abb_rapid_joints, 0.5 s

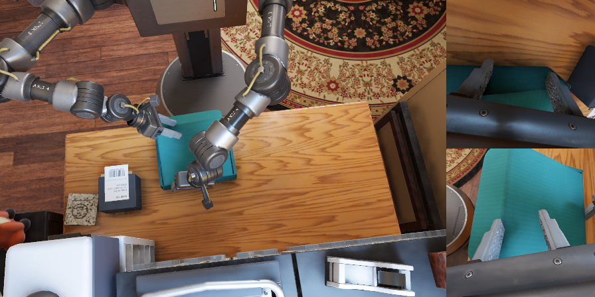R joints 99 46 -107 127 -34 -1 -126, 465 -97 127, 11 68 -73, 88 27 39, 51. L joints 95 -8 -113 52 -52 26 -19, 640 -84 48, 1 -37 -93, 2 -93 37, 76. Torso joints 629. Base. Camera 862 39 1160, -29 1 -96, 12 99 -3
T_ROB_R: MoveAbsJ [99.4,45.5,-107.1,127.4,-34.2,-1.2,-125.6], vmax, fine, tool0;
T_ROB_R: g_MoveTo 51.0;
T_ROB_L: MoveAbsJ [94.6,-7.5,-112.6,52.3,-51.9,25.6,-19.3], vmax, fine, tool0;
T_ROB_L: g_MoveTo 75.5;
Set_torso [629.5];
Set_base [0.0,0.0,0.0];

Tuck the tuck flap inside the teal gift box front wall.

T_ROB_R: MoveAbsJ [99.7,45.7,-105.8,126.4,-35.2,3.0,-114.7], vmax, fine, tool0;
T_ROB_R: g_MoveTo 86.4;
T_ROB_L: MoveAbsJ [94.6,-7.6,-112.7,52.2,-52.0,25.8,-19.4], vmax, fine, tool0;
Set_base [0.0,0.2,0.0];
